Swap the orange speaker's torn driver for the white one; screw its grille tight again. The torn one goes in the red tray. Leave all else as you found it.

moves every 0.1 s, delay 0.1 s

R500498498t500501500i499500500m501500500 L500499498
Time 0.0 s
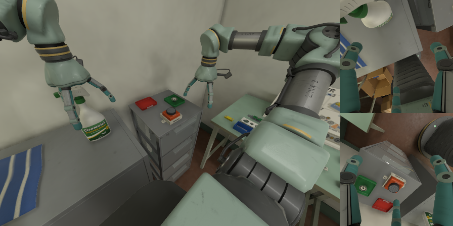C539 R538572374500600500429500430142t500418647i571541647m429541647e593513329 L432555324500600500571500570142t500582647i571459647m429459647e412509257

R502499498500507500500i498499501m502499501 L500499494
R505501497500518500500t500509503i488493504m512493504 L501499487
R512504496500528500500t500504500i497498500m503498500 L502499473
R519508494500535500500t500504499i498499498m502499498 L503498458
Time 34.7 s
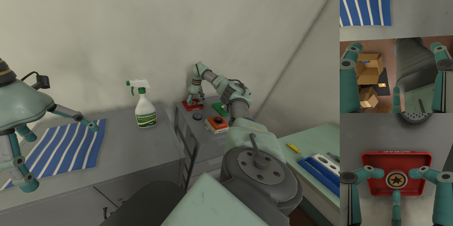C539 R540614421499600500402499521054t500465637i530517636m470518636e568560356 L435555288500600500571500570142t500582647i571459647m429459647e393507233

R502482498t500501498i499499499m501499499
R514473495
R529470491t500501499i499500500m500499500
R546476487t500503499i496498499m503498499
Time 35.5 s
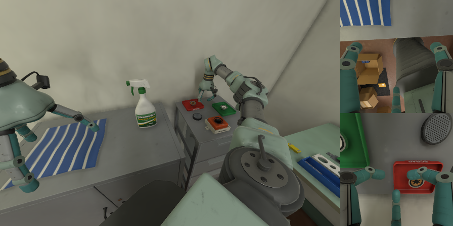C539 R561605417499600500402499521044t500469634i526515633m474515633e582556350 L435555288500600500571500570142t500582647i571459647m429459647e393507233

R568498481t500500498i502501499m499501499
R568498481i503502500
R565499482
R553503485m499500500
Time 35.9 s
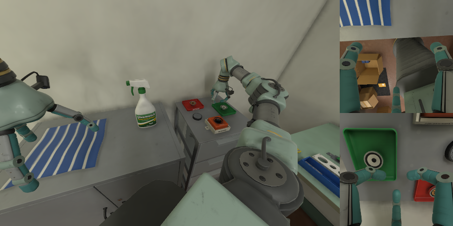C539 R581605412499600500402499521046t500469632i527516633m473516633e593555342 L435555288500600500571500570142t500582647i571459647m429459647e392507233

R536508489
R519508493
hold
R503502498
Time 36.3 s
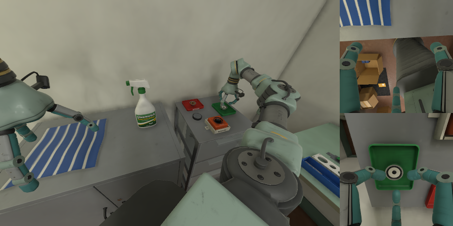C539 R590608410499600500402499521046t500469632i527516633m473516633e597554339 L435555288500600500571500570142t500582647i571459647m429459647e392507233

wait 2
R500498498
R500499498
R500506499
R501513500
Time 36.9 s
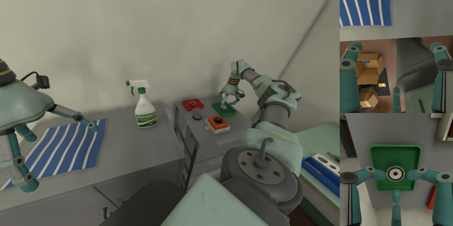C539 R591608410499600500402499521047t500469632i527516633m473516633e597554339 L435555288500600500571500570142t500582647i571459647m429459647e392507233

R501518500
R501518499
R500512499
hold
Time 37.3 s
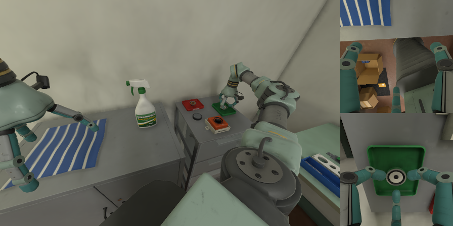C539 R591614410499600500402499521047t500469632i527516633m473516633e597555340 L435555288500600500571500570142t500582647i571459647m429459647e392507233

R500501498
hold
hold
hold
Rt500503500i496498500m504498500
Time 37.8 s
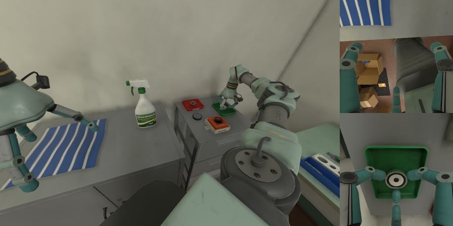C539 R591615410499600500402499521047t500469632i527516633m473516633e597555340 L435555288500600500571500570142t500582647i571459647m429459647e392507233

Rt500510500i491495500m509495500
Rt500503499i495497498m505497498
Rt500501500i499499499m501499499
Rt500504498i495497497m505497497
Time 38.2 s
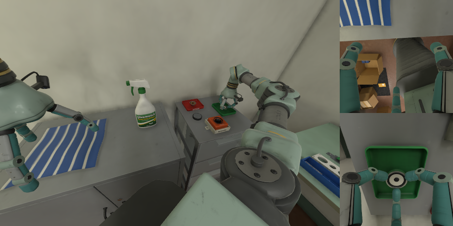C539 R591615410499600500402499521038t500473633i523514633m477513633e597555340 L435555288500600500571500570142t500582647i571459647m429459647e392507233

Rt500505498
Rt500505498i494496497m506497497
Rt500506498i493496497m507496497
Rt500506497i492495496m508495496
Rt500507497i491495496
Ri491494495m509494495
R500497499t500508496i490494495m510494495
R500488499i489493494m511494494
R499477497
R494460490t500510495i488492493m512493493
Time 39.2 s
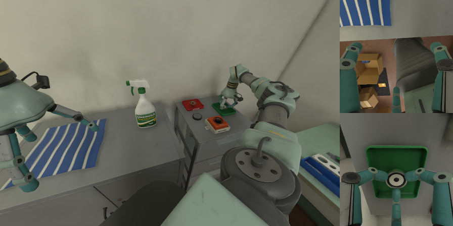C539 R591613410499600500402499521038t500473633i523514633m477514632e597555340 L435555288500600500571500570142t500582647i571459647m429459647e392507233

R488450480
R478456464t500511494i486492492m513492492
R470470449
R464485437t500512494i485491491m515491491e533496465
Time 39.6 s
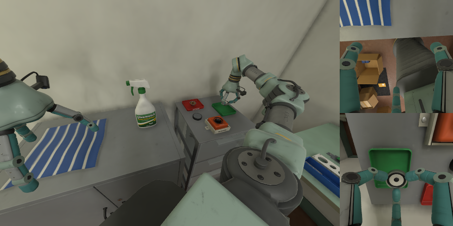C539 R587601404499600500402499521038t500473633i523514633m477513632e600553337 L435555288500600500571500570142t500582647i571459647m429459647e392507233

R460494431
R458498429t500513493i484490490m516491490
R459501430i483489489m517490489
R464508440t500514492m518490489
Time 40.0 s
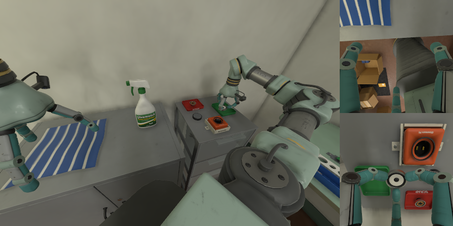C539 R574599383500600501402500521038t500473633i523514633m477513632e612552323 L435555288500600500571500570142t500582647i571459647m429459647e392507233

R472515452i482489488m518489488
R482519470t500515491i481488487m519489488
R491519483
R496513492t500516490i480488486m520488487
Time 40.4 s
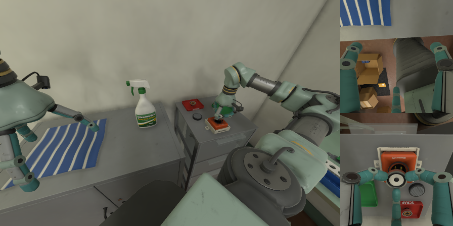C539 R568604371500600500402500521038t500473633i523514633m477514633e615553319 L435555289500600500571500570142t500582647i571459647m429459647e392507234

R499507496
Rt500517489i479487485m521488485
hold
hold
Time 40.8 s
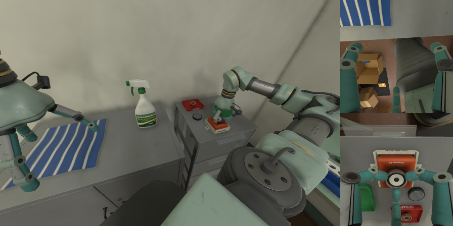C539 R567606370499600500402499521038t500473633i523514633m477514633e615553318 L435555288500600500571500570142t500582647i571459647m429459647e392507233

R500500499
R500501500
R500503499
R500503499
R500503499
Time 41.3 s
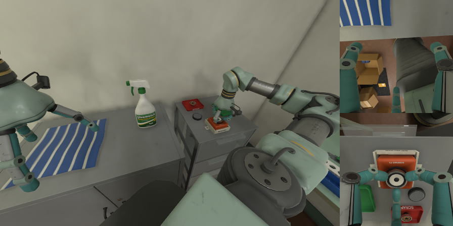C539 R568607371499600500402499521038t500473633i523514633m477514633e615554318 L435555288500600500571500570142t500582647i571459647m429459647e392507233

R500502499
R500501499
hold
hold
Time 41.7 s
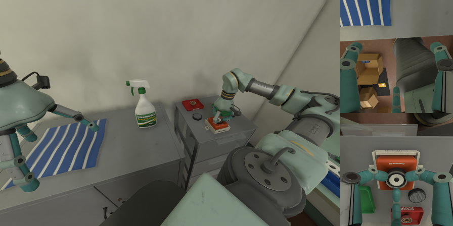C539 R568608371499600500402499521038t500473633i523514633m477514633e615554318 L435555288500600500571500570142t500582647i571459647m429459647e392507233

hold
R500499498t500513493i484490490m516490490
Rt500505498i494496497m506496497
Rt500499500i501500500m499500500
Rt500498500i502501500m498501500
Rt500496500i503502500m497502500
Rt500495500i504503500m496503500
Rt500494503i505503503m495503503
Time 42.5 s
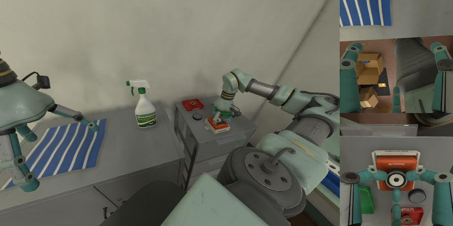C539 R568608370499600500402499521043t500470633i525515633m475515633e615554318 L435555288500600500571500570142t500582647i571459647m429459647e392507233

Rt500496502
Ri502501502
hold
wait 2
R499491499t500501500e498502504
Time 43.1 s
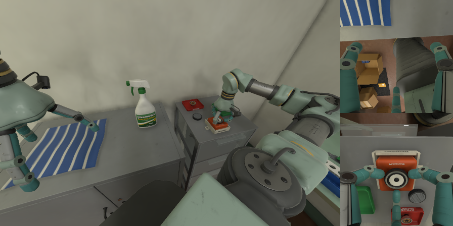C539 R568608370499600500402499521052t500466635i529517635m471517636e615554318 L435555288500600500571500570142t500582647i571459647m429459647e392507233

R498484500e496501506
R495478502t500500501
R493478504
R494483503
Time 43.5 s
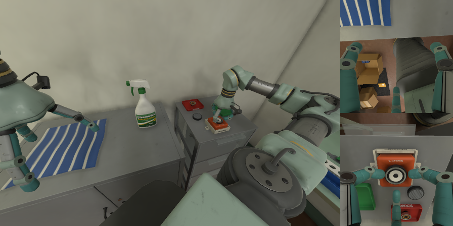C539 R566604371499600500402499521052t500466636i529517635m471517636e614554320 L435555288500600500571500570142t500582647i571459647m429459647e392508233

hold
hold
hold
R500498499
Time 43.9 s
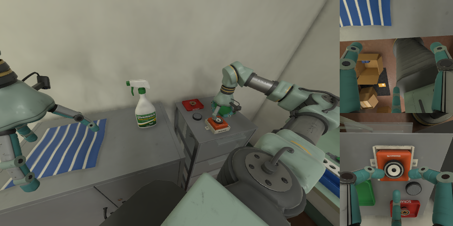C539 R566602372499600500402499521052t500466636i529517635m471517636e613553321 L435555288500600500571500570142t500582647i571459647m429459647e392508233

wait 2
Rt500494504i506503504m494503504
Rt500483510i518510511m482510511
Rt500467512i529517512m471517512
Rt500462506i533519506m467519506
Rt500475501i521512501m479512501
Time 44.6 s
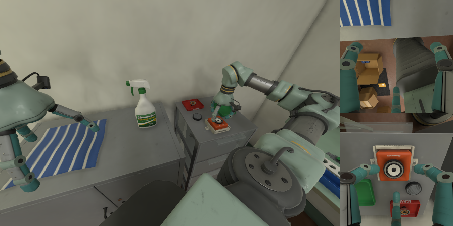C539 R566602372499600500402499521105t500440648i552531648m447531648e613553321 L435555288500600500571500570142t500582647i571459647m429459647e392508233

Rt500485498i513507498m487507498
hold
hold
R498498500500478499500t500504500i496498500m503498500
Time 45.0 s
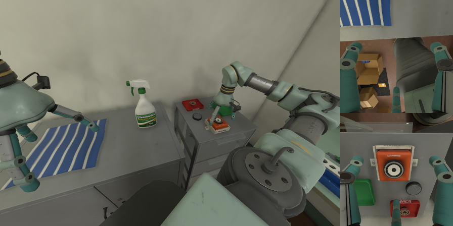C539 R566602372499600500402499521142t500419647i570540647m430541647e613553321 L435555288500600500571500570142t500582647i571459647m429459647e392508233

R495498502500456499500t500509500i492495500m508496500
R490498506500437500500t500506500i491495500m509495500
R485499510500429500500t500507500e488496517
R479499516501426500500t500508500i496498500m503498500e483499523
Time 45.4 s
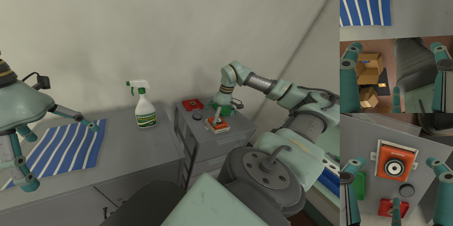C539 R564601373500600500402500479128t500426647i561535647m438536647e612551323 L435555288500600500571500570142t500582647i571459647m429459647e392508233

R474499520501424500500t500508500i496498500m506496500e479501527
R471499522501424500500t500507500i496498500m503498500e476503530
R469499522500424500500t500507500i493496500m506497500
R469500522500424500500t500507500i496498500m508496500
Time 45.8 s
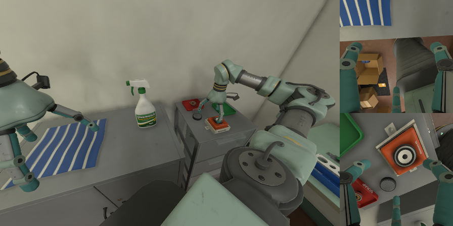C539 R556601379500600500446500416114t500436647i557533647m443533647e605552331 L435555288500600500571500570142t500582647i571459647m429459647e393507233

R469501522500424500500t500506500i494496500m509495500
R471506521501424500500t500506500m508495500
R473512519501424500500t500506500i493496500m503498500
R480518514501424500500t500506500i496498500m504498500
